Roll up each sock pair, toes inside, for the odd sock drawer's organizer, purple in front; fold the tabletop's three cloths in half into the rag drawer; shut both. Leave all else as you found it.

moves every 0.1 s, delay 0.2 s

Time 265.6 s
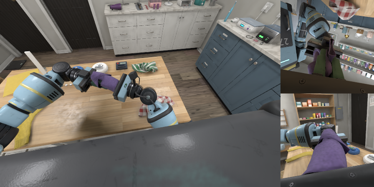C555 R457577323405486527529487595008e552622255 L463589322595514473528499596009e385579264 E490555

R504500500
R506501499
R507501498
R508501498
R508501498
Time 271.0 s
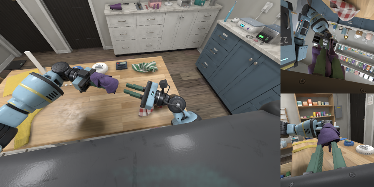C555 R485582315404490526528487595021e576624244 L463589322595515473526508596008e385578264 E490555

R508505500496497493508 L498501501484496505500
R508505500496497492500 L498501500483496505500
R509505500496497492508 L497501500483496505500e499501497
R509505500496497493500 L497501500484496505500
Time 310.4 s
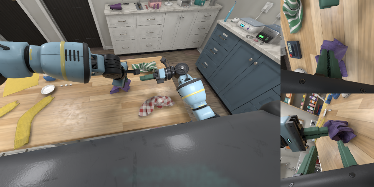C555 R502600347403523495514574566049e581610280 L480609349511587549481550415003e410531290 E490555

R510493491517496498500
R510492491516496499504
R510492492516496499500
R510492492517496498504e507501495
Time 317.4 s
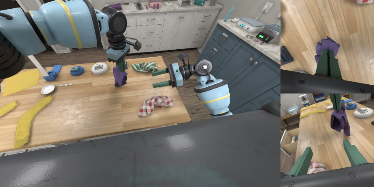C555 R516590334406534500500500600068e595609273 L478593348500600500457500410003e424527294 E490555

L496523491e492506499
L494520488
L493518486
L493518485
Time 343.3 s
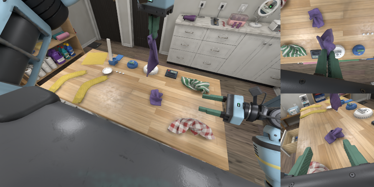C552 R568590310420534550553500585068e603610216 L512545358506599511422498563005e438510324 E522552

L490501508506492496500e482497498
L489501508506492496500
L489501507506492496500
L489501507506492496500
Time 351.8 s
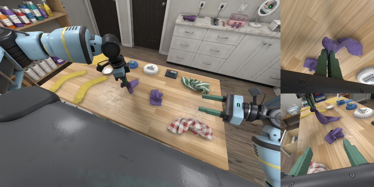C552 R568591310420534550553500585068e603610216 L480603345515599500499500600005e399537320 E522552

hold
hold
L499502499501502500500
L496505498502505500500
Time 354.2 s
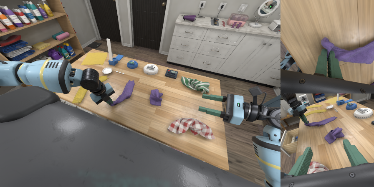C552 R568590310420534550553500585068e603610216 L455628330516599507577483561005e378546304 E522552

L500502500499501502500
L499503500498501504507
L498505499497502507500e512497512
L497506499496502510510
L497505499496502509509
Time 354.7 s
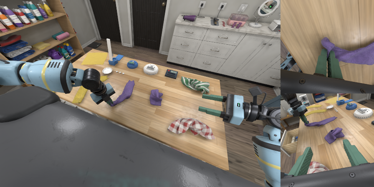C552 R568590310420534550553500585068e603610216 L455629330513599506578486561005e379546305 E522552

L497503499497501506514
L498501499
L498498499500500501516
L499493499
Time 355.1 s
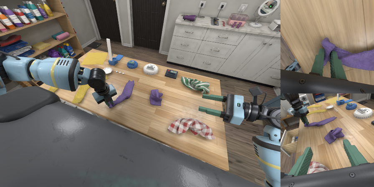C552 R568590310420534550553500585068e603610216 L454631329501600500581500559028e385545310 E522552

L499488499
L499483499
L500480500500499500503
L504480500500497500500
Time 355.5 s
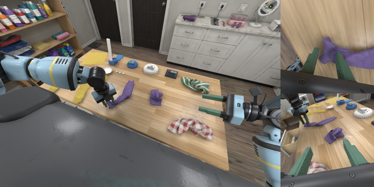C552 R568590310420534550553500585068e603610216 L453627329500600500581500559037e383544309 E522552

L509482501500493500500
L515484501499489500500
L521485502499486500500
L523485503500484500500
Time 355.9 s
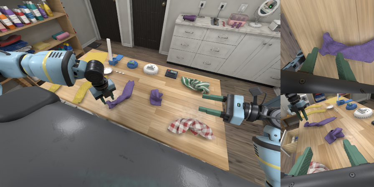C552 R568590310420534550553500585068e603610216 L456619329500600500576500565040e385542310 E522552

L524485503500483500500e519491514
L523486502500482500500e519490513
L523486503500483500500
L524486503500483500500
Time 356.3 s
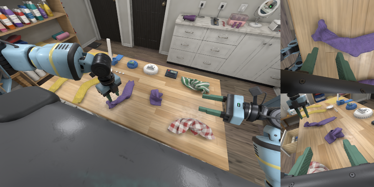C552 R568590310420534550553500585068e603610216 L466612331500600500558500581040e393539317 E522552

L523486502500483500500
L522487503500484500500
L520488502500486499500
L515491502500489499500
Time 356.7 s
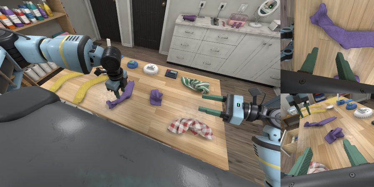C552 R568591310420534550553500585068e603610216 L476607332500600500535500594040e402536322 E522552

L510494501500493500500
L505497501500496500500
hold
hold
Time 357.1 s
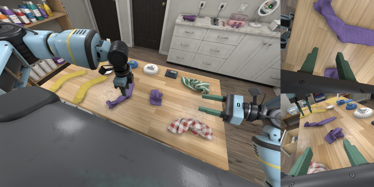C552 R568591310420534550553500585068e603610216 L482603332500600500522500598040e406535323 E522552

hold
hold
L503501499500498500500
L507502499500494500500
L512503499500490500500
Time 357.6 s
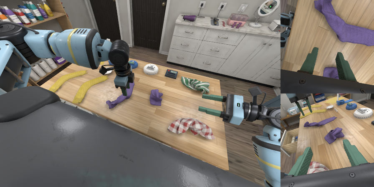C552 R568591310420534550553500585068e603610216 L482603333500600500520500598040e406535324 E522552

L517504498500486500500e516498506
L520505497500484500500e520498507
L521505497500482500497e521500507
L521506497500482500500e520502506
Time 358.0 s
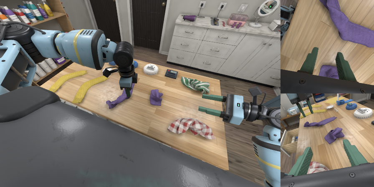C552 R568591310420534550553500585068e603610216 L488605332500600500503500600040e413535326 E522552

L521505497500482499500e521502505
L522505497500482499500
L521506497500482500500
L521505497500482500500
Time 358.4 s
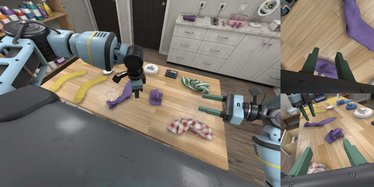C552 R568591310420534550553500585068e603610216 L497607331500600500475500597037e423536329 E522552

L521505497500482500500
L521505497500482499500
L521505497500483499500
L521506497500483500500e522501502
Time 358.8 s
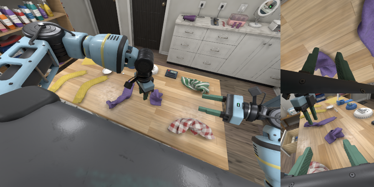C552 R568591310420534550553500585068e603610216 L507609329500600500450500587037e432538330 E522552

L522506497500482500500e523501501
L522505497500482500500e522503500
L521504497500482499497e521503499
L520506497500482499500
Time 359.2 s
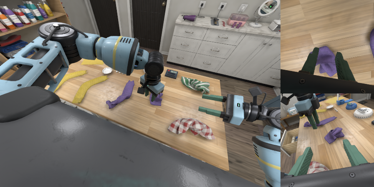C552 R568590310420534550553500585068e603610216 L516612328500600500429500570037e442538330 E522552

L520506497500482500500
L520505497500483500500
L519505497500485500500
L514503498500489499500
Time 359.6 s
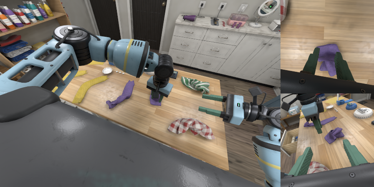C552 R568590310420534550553500585068e603610216 L524614326500600500414500551034e449540330 E522552

L509502499500493499500
L504501500501496500500
hold
L500500500500500500500
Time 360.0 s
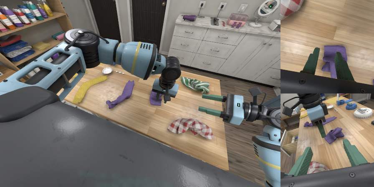C552 R568590310420534550553500585068e603610216 L530615326500600500406500534034e455542329 E522552

hold
hold
L500505503500498500500
L500511506500496500495
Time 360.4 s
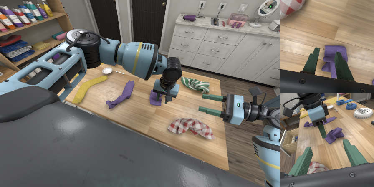C552 R568590310420534550553500585068e603610216 L530615326500600500406500534034e455542329 E522552

L500518510500493500500
L501524514500491500496
L501526513500491500500e504513498
L500523511500493500500e504510498
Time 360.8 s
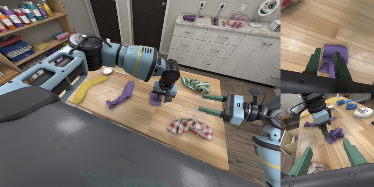C552 R568590310420534550553500585068e603610216 L531623330500600500403500525026e456546329 E522552

L500517507500496499500
L500514502500498500500
L500510501
L500508500
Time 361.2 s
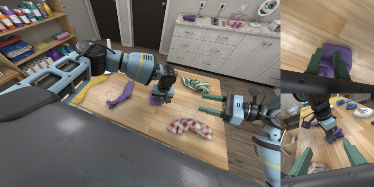C552 R568591310420534550553500585068e603610216 L531631333500600500402500517026e458551328 E522552

L500506500
L500503500
L500502500
L500502500500500500490
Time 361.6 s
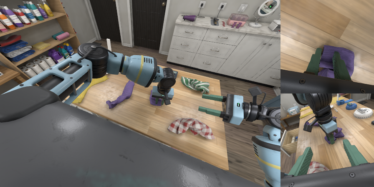C552 R568591310420534550553500585068e603610216 L531634333500600500402500517026e458552328 E522552

L500501500500500500490
L500502499500500499490
L500502498500500499495
L500502498500500500492
L500502498
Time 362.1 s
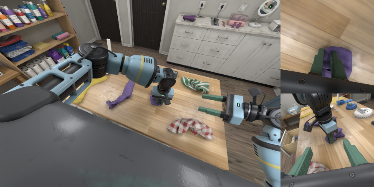C552 R568591310420534550553500585068e603610216 L531634333500600500401500517012e458552328 E522552

L500502498499500500495
hold
L499502498
hold
